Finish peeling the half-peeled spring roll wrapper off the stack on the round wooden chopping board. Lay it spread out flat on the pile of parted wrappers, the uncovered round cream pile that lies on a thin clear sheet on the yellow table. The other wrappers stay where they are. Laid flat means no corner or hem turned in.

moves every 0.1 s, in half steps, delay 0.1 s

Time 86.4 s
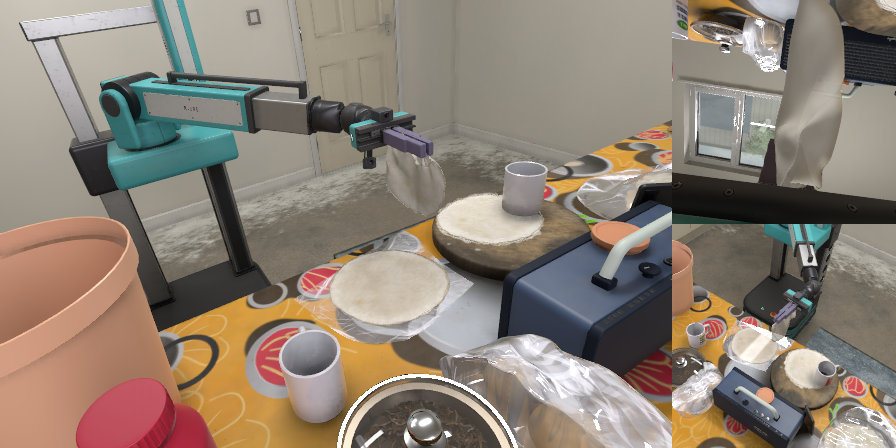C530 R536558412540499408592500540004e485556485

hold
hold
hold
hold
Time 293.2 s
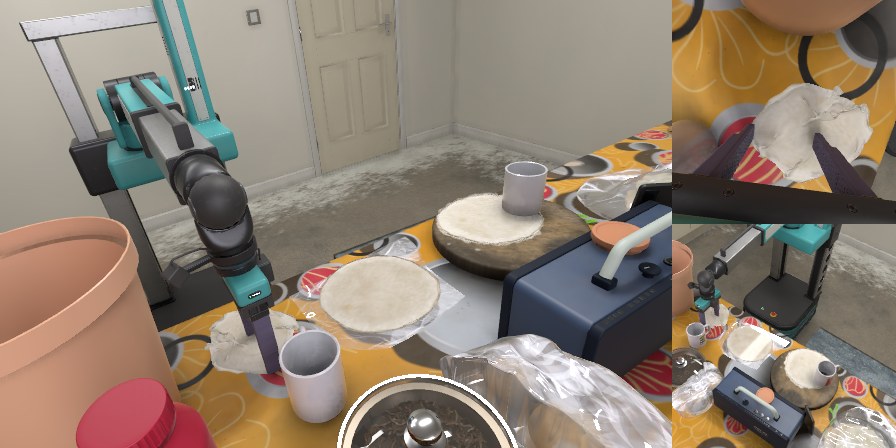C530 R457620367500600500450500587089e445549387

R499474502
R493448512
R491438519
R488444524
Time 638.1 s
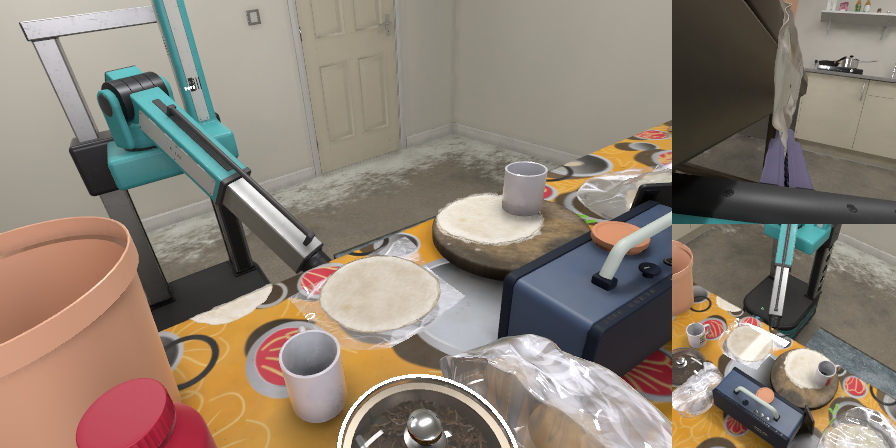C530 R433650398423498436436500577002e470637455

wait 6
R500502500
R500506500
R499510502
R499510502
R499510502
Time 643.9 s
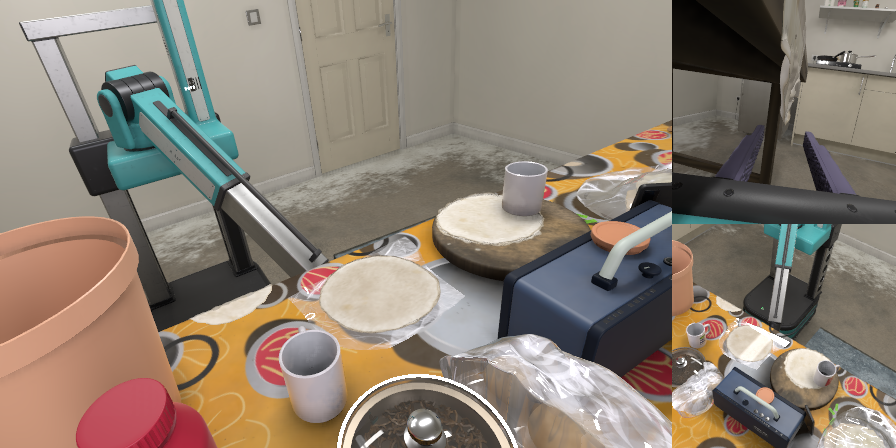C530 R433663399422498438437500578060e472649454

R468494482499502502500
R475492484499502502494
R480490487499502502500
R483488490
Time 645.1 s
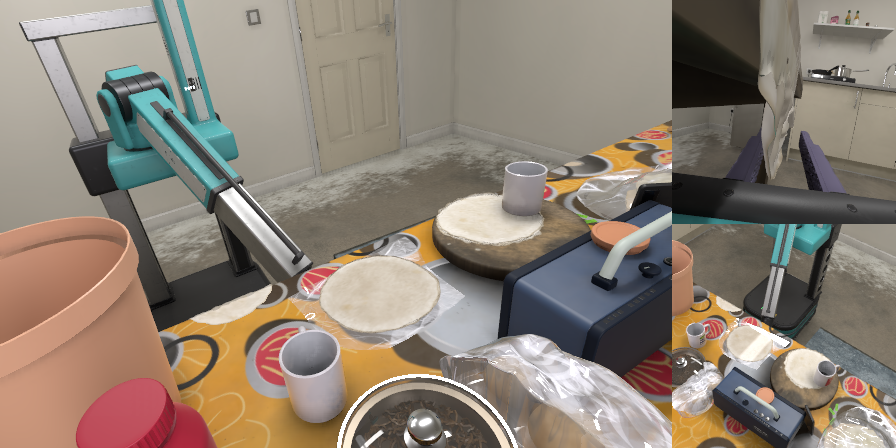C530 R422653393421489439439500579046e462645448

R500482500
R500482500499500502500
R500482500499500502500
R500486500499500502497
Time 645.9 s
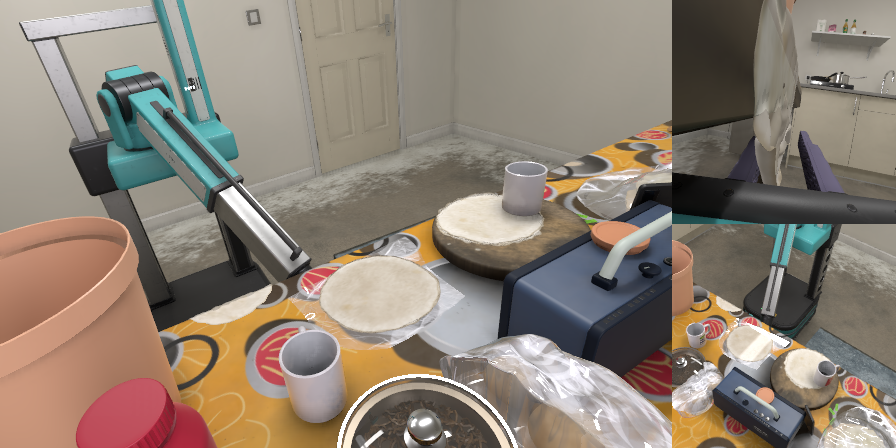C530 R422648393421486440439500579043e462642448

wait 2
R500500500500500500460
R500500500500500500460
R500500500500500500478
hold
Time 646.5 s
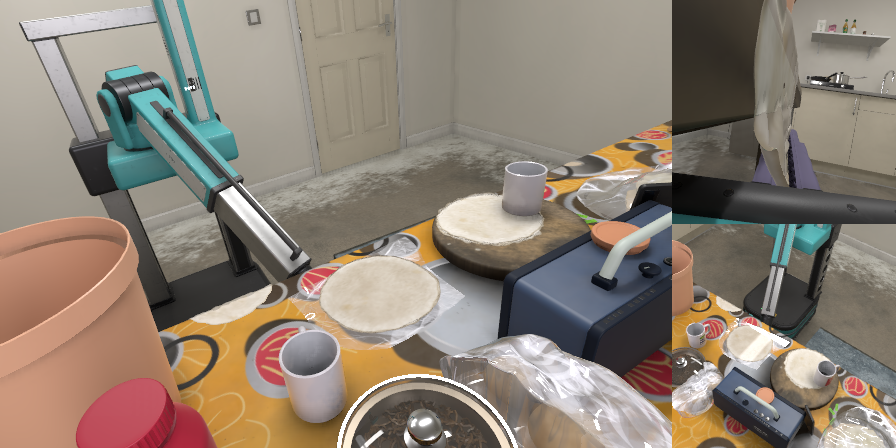C530 R422648393421486440439500579002e462642448

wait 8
R498504501501500498500
R498508501504500493500
R500510500506500492500
R500510500508500492500
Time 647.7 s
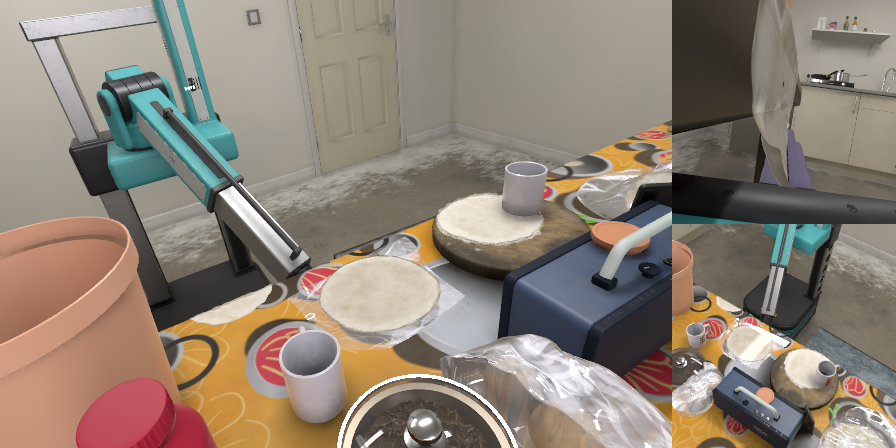C530 R422648393421489439439500579002e462641448

R498512499506500492500
R498512499506500492500
R498512501506500492500
R498512501508500492500
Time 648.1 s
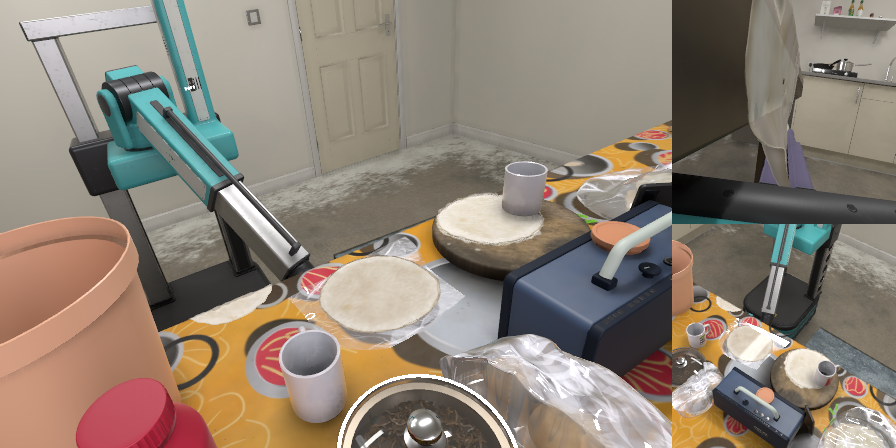C530 R421651393421496439439500579002e462639448

R498512501506500492500
R498514501506500492500
R498514499506500492500
R498514499506500492500
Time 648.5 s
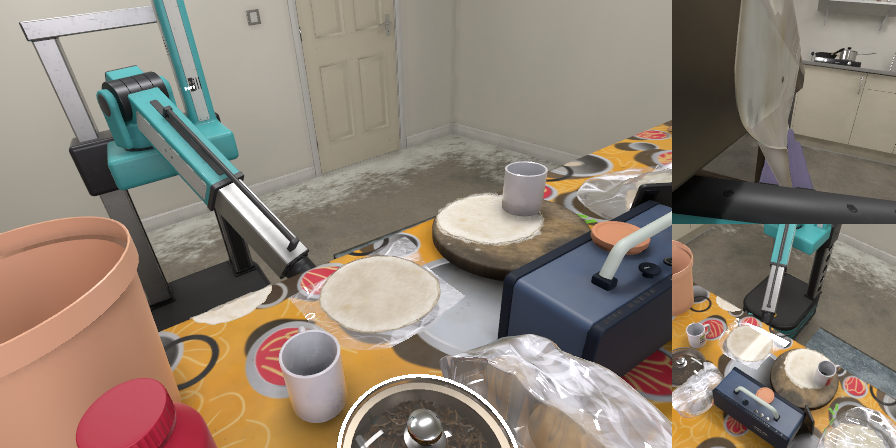C530 R421652393421503439439500579002e461636448

R498510501505500495500
R500506500
hold
hold
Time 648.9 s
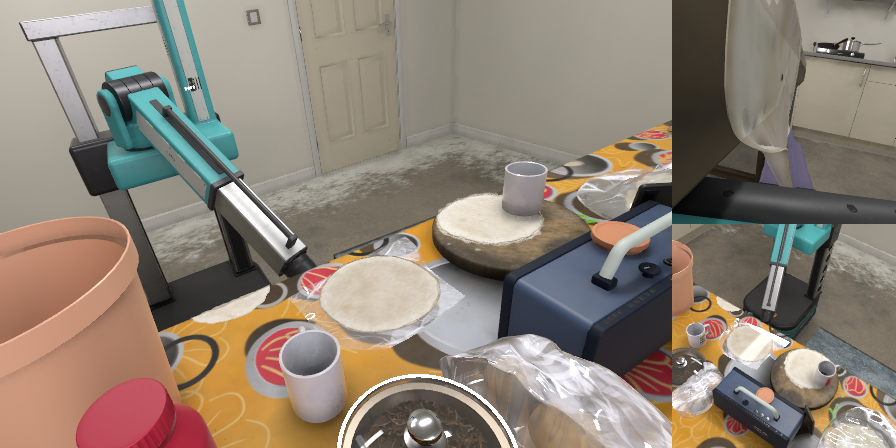C530 R421654393421509440439500579002e461634448

hold
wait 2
R500498500
R500494500
hold
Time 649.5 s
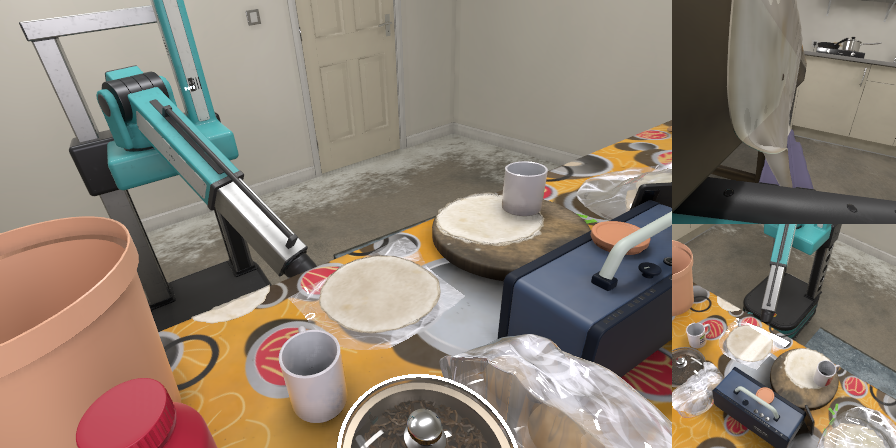C530 R421654393421509440439500579002e461633448

hold
hold
R499500498500500500538
hold
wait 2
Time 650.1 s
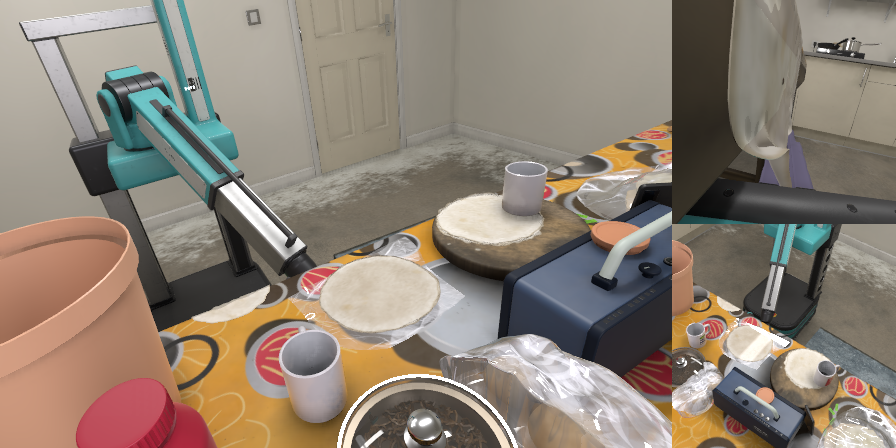C530 R421653393421509440439500579002e461633448

hold
hold
hold
hold
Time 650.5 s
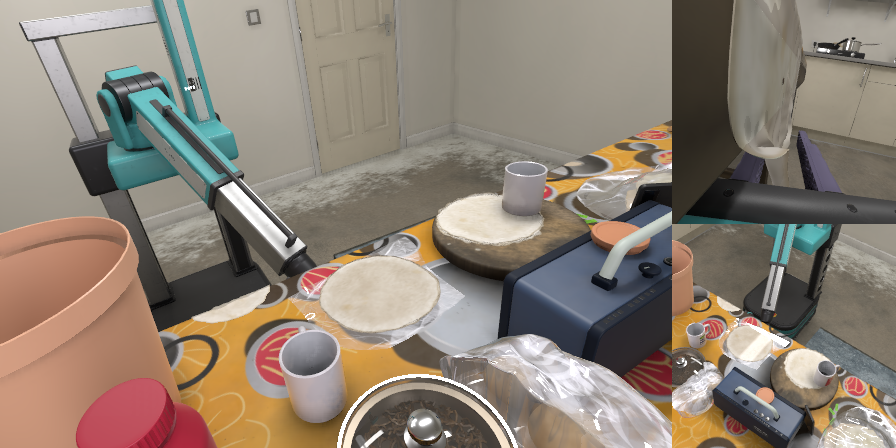C530 R421653393421509440439500579040e461633448

hold
hold
hold
hold
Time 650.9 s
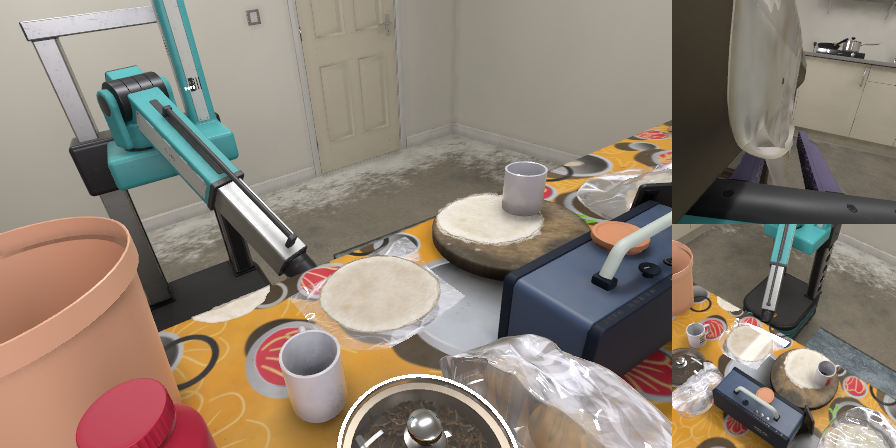C530 R421653393421509440439500579040e461633448

hold
hold
hold
hold
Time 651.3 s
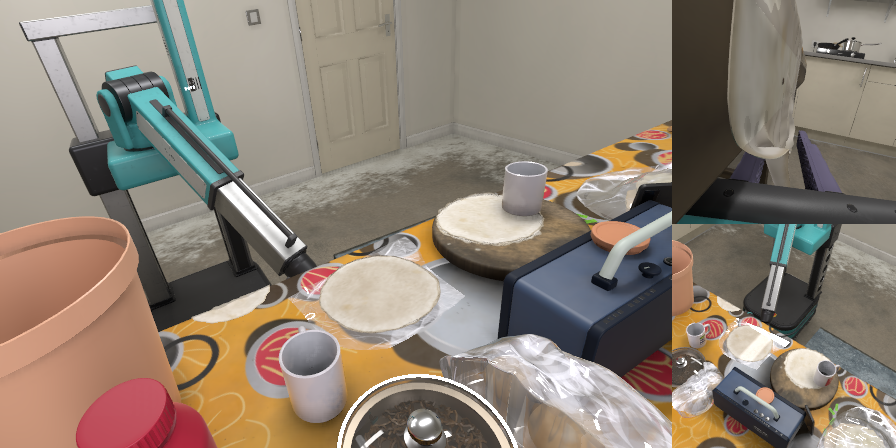C530 R421653393421509440439500579040e461633448

R502506501498500501505
R505512505498500501510
R510516506
R512516507499500502514
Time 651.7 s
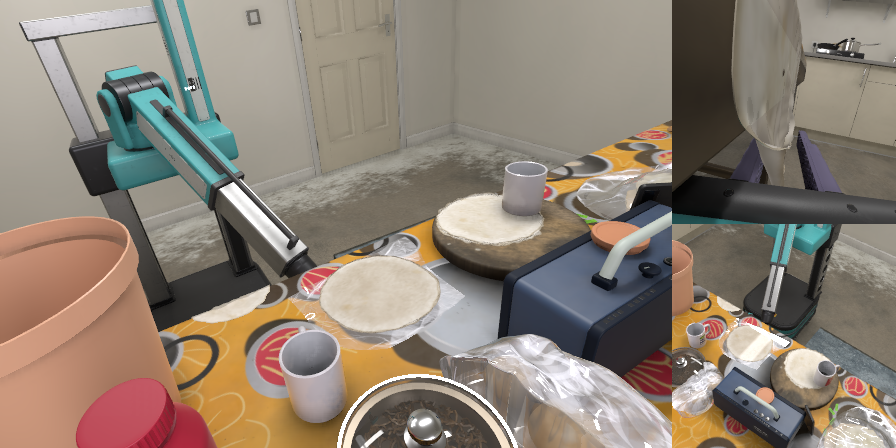C530 R422655393421508439439500579040e461635448

R517516508
R519514509499500502505
R520514511499500502500
R522512512497500503500
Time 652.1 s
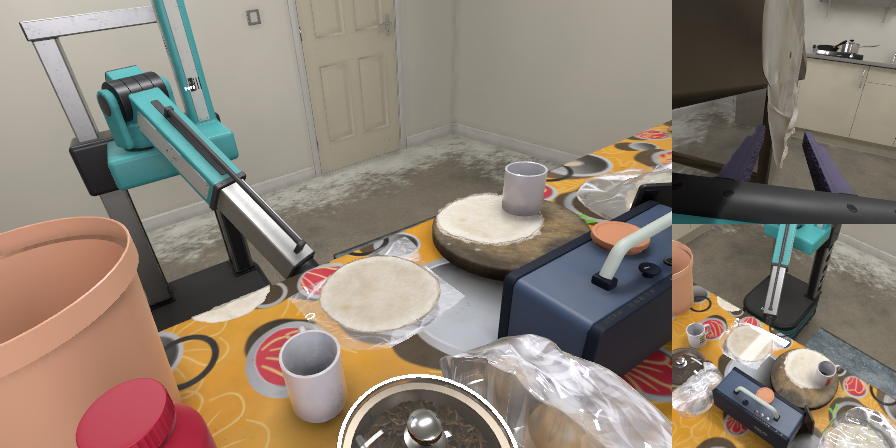C530 R425658395421506439439500579058e464639450

R525512514497498503500
R530510517497498505505
R537510521497498505500
R541510522497498505500
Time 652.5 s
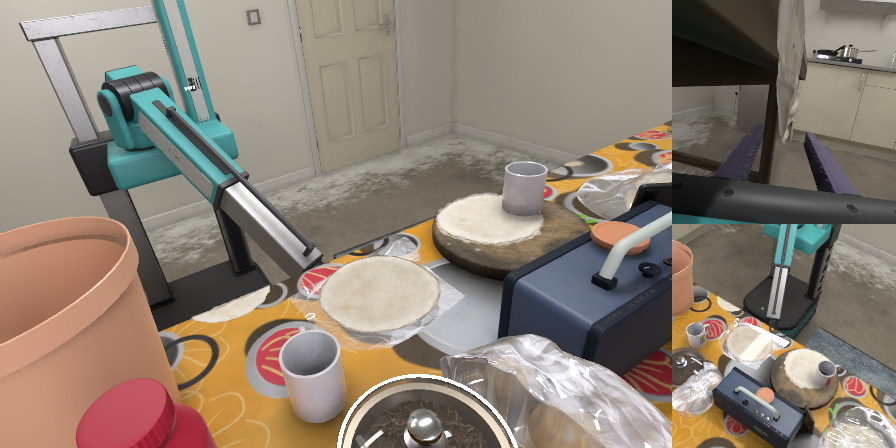C530 R431661398421502438438500579063e469643452

R542508525497496503500
R542508524497496503500
R527504515
R512502505499500502500
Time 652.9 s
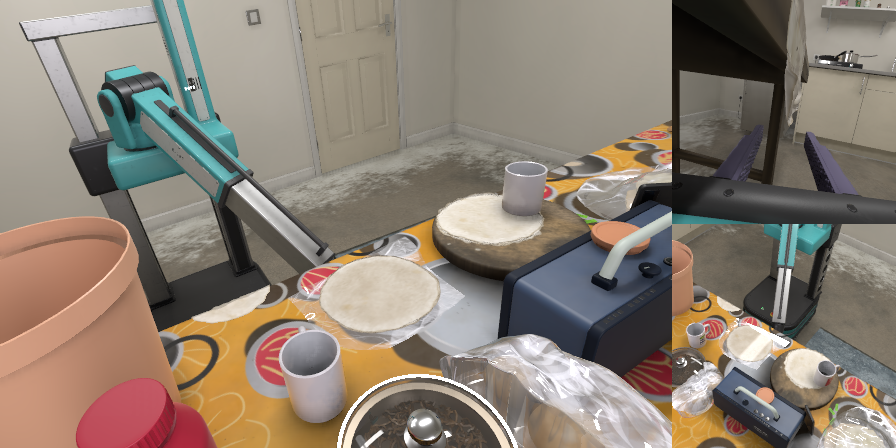C530 R440662403423499436436500577063e476647458

hold
hold
hold
R483496490500498500500
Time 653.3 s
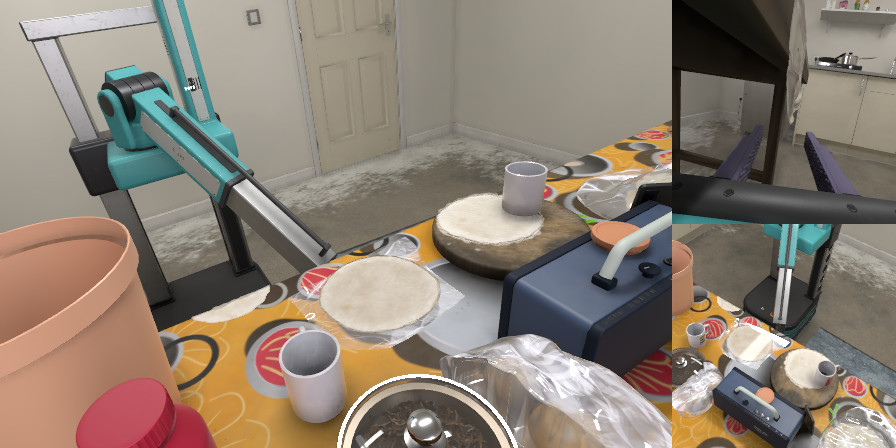C530 R440662403423498437437500577063e478649458

R468490482498498501497
R461488480499498502500
R464488481499498502500
R465486481499498502500
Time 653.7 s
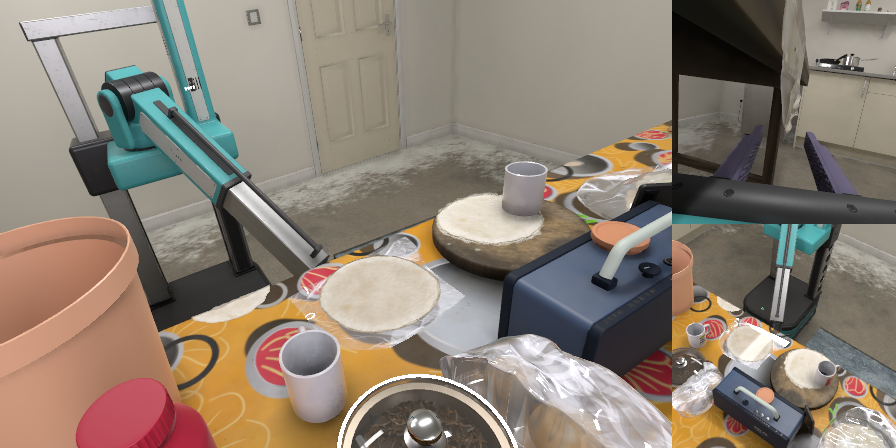C530 R434661400424497436436500577063e472648456

R468486482
R470484483499500502494
R470484483497500503491
R473482485497500503500
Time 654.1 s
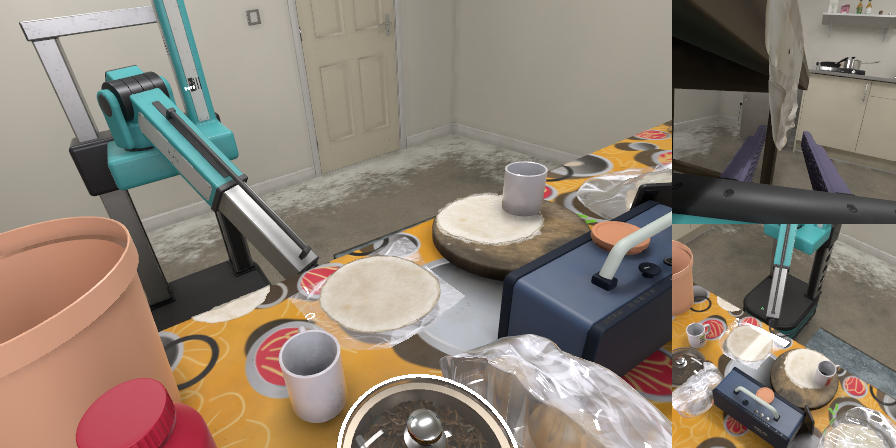C530 R427657396424495435435500576050e466646454

R473480485497500503497
R475478486497500505500
R480480487497500505500
R485480492497500503500
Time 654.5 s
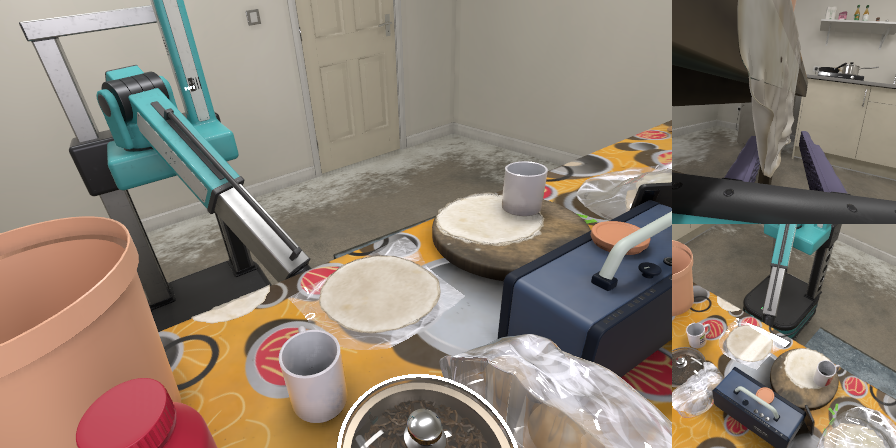C530 R422654393424492435435500576048e460644451

R490482494497500503496
R493482498
R497482497499500502500
R498482499497500503500
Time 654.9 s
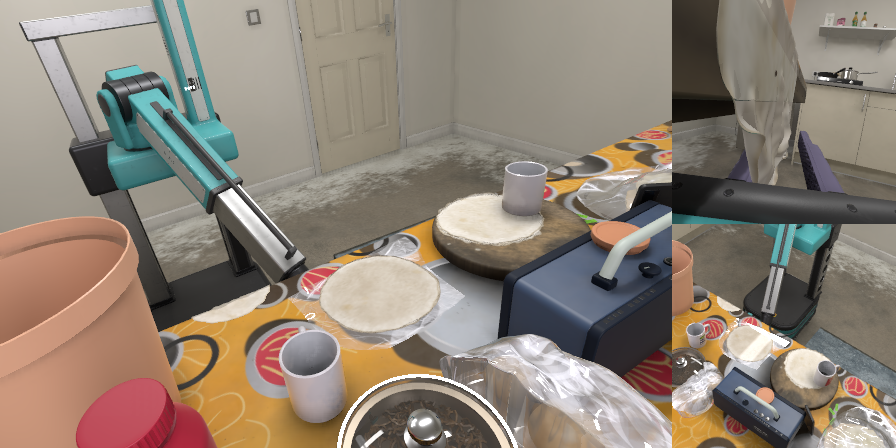C530 R420650392424489436435500576044e458642450

R498484499497500503496
R498484499
R500484500499500502500
R500490500
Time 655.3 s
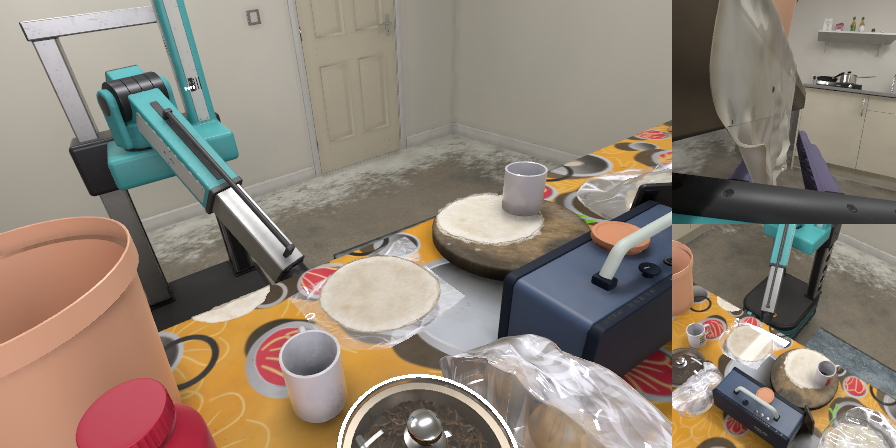C530 R419646392424487436435500576040e457640450

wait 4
R500500500500500500467
hold
hold
hold
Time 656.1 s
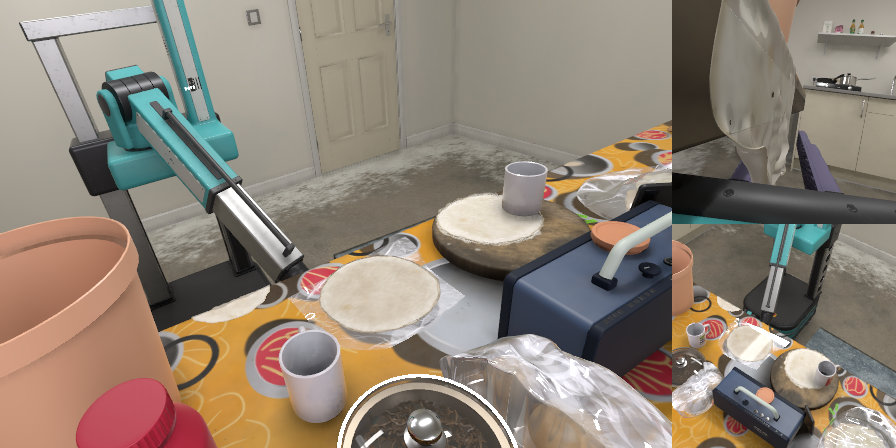C530 R419645392425486436435500576039e457640450

hold
hold
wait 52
R500504500501500498500
R500508500
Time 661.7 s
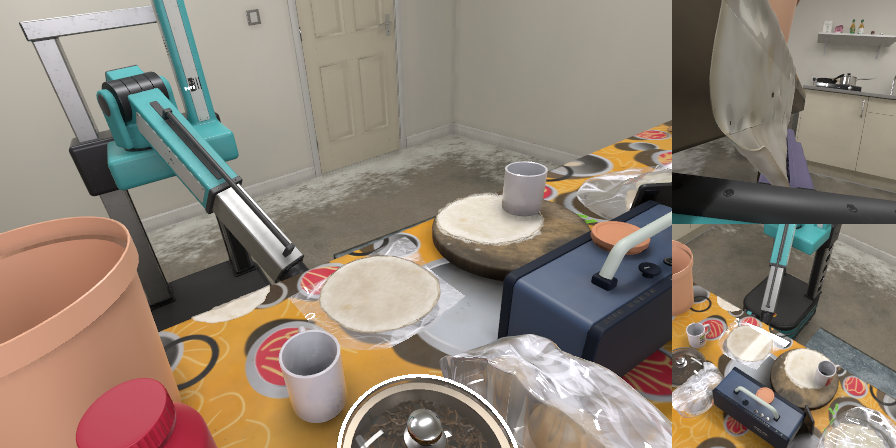C530 R419645392425486436435500576003e457640450

R500510500501500498500
R498512499501500498500
R498512499503500497500
R498512499
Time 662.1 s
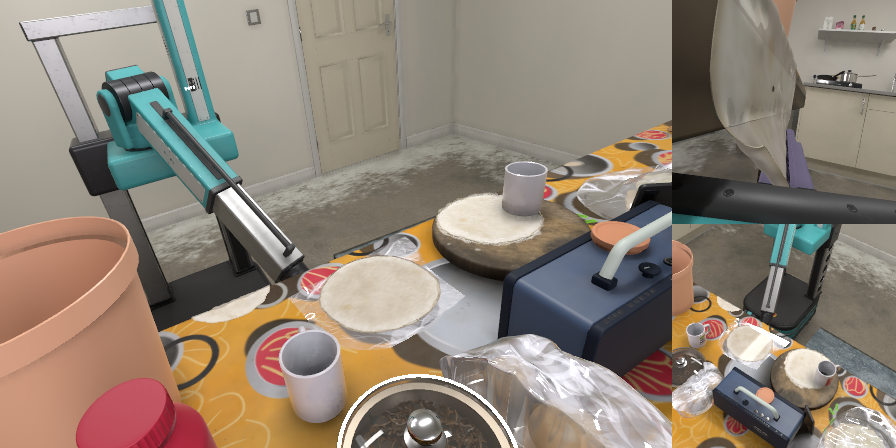C530 R419647392424488436435500576003e457640449

R500506500
hold
hold
hold
hold
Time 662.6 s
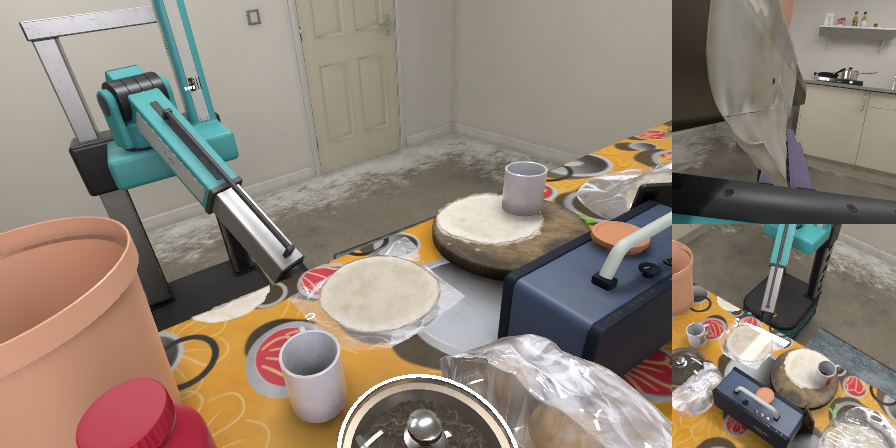C530 R419649392424489436435500576003e457641449

R500504500501500498500
R499508498
R499510498501500498500
R498512499
R498512501503500497500
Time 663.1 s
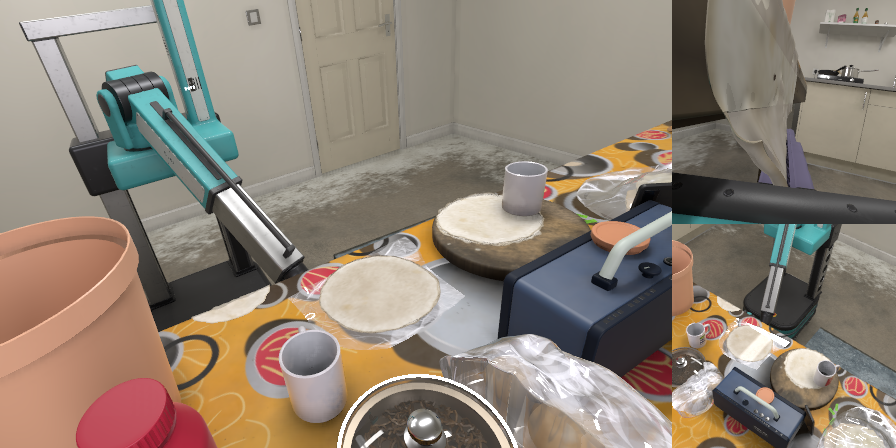C530 R419650391424491436435500576003e457641449

R498510501
R500506500
hold
hold
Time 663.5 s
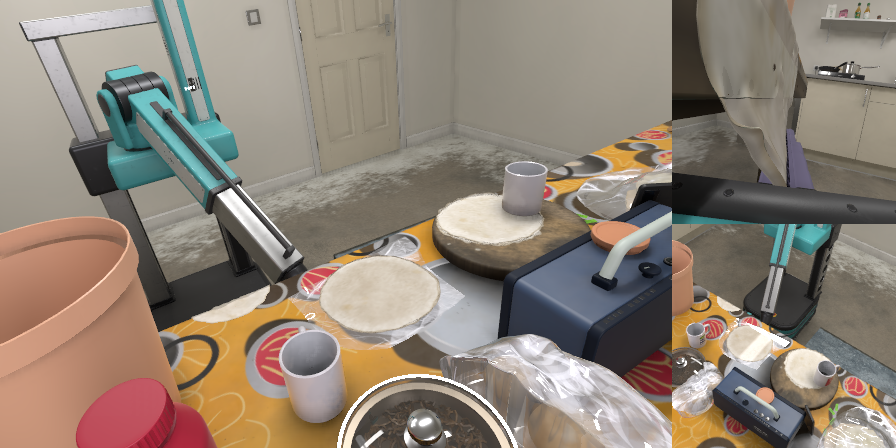C530 R419652391424493436435500576003e457641449

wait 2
R500504500
R499508498501500498500
R499510498503500497500
R498510499
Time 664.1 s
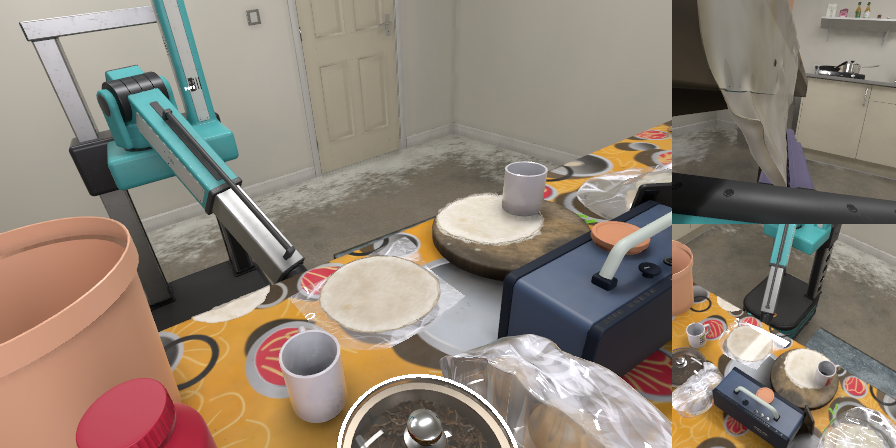C530 R419653391424494435435500576003e457642449

R498510501501500498500
R498510501501500498500
R500506500
hold
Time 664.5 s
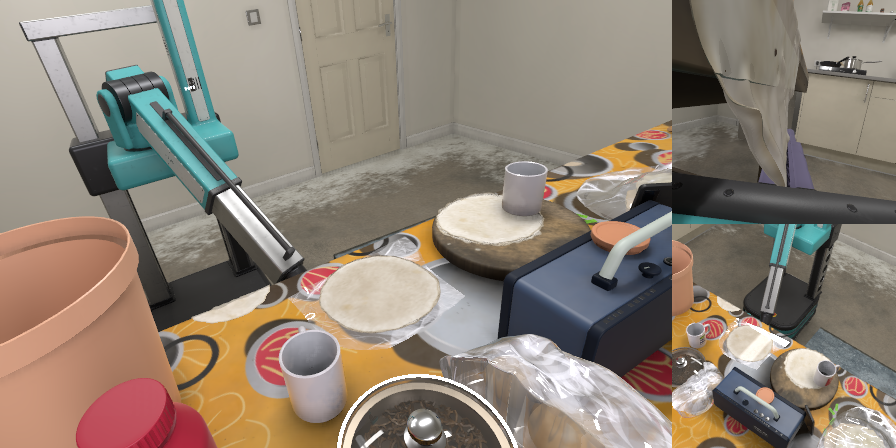C530 R418655391424496435435500576003e457642449

hold
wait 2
R500504500501500498500
R500508500503500497500
R500510500503500497500
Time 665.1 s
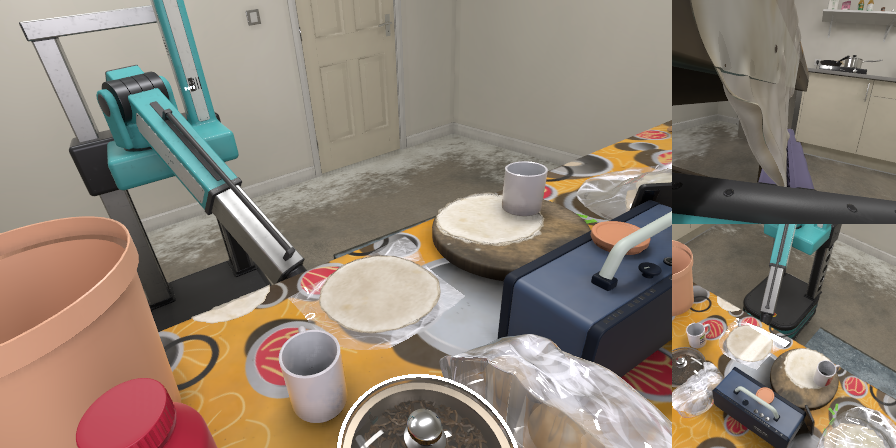C530 R418656391424497435435500576003e457642449

R500510500503498497500
R500510500503498495500
R500510500503500495500
hold
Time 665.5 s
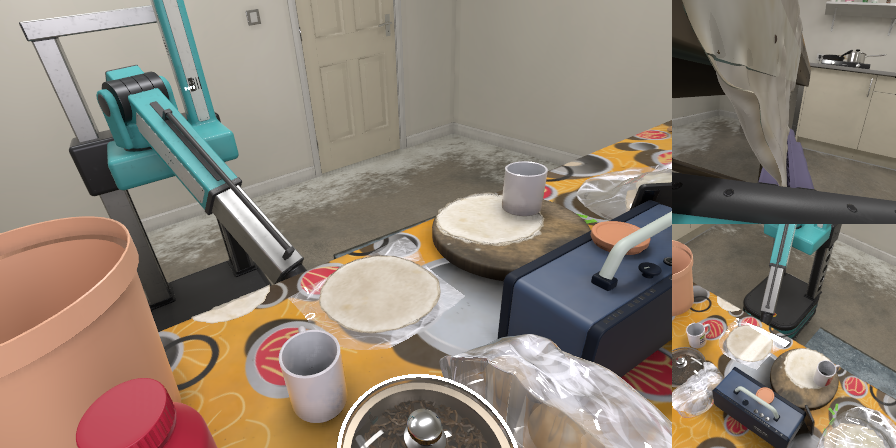C530 R418658391424500435435500576003e457642450

hold
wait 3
R500504500502500499500
R500508500503500497500
R500510500503500497500
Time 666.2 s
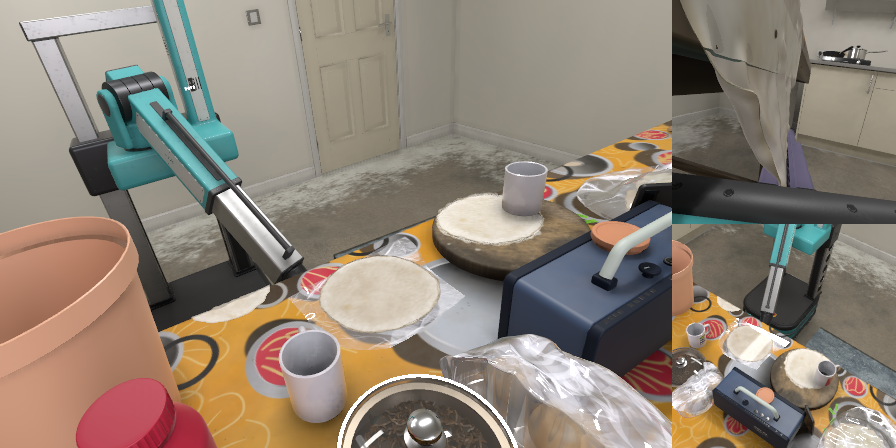C530 R418659391424502435435500576003e457642449

R500510500503500497500
R498512501503500497500
R498510501503500495500
R500506500
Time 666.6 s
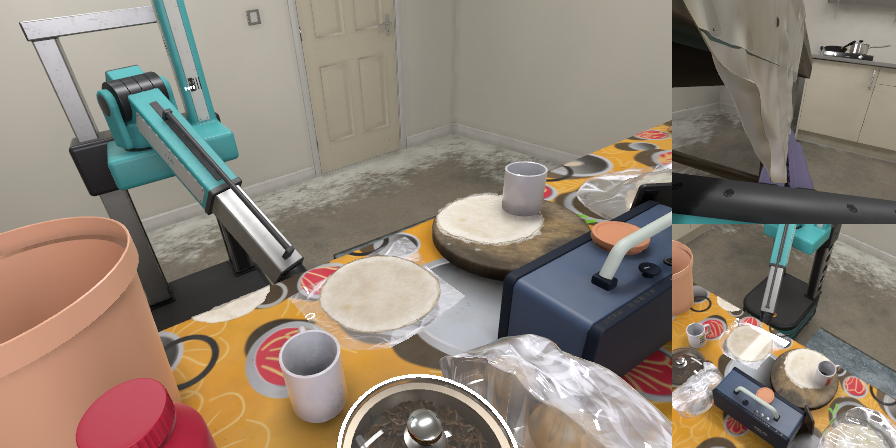C530 R418661391424505435435500576003e457642450

hold
hold
hold
hold
